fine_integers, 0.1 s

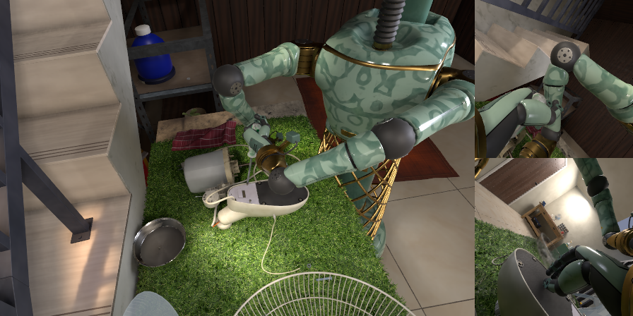R 287 -113 100, 36 36 -86, 37 79 48, 5, tips 13 32 104, 18 50 105, 4 50 105. L 257 -185 289, -96 -26 -11, -25 96 -8, 0, tips 30 -57 88, 15 -31 53, 5 -31 50. Camera 730 144 740, -52 -48 -71, -60 79 -10
28702,-11324,10020,6710,27087,6491,491,1305,3221,10351,1768,4953,10508,361,4992,10520,25651,-18497,28931,1571,-16845,2574,0,2986,-5716,8759,1526,-3111,5254,454,-3115,5022

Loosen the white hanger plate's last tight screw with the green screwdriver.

28819,-11391,9355,6698,27111,6414,3009,1193,711,10653,1765,4874,10502,362,5008,10525,25666,-18484,28825,1545,-16844,2586,0,2810,-6123,8493,1630,-3438,4877,463,-3403,4706
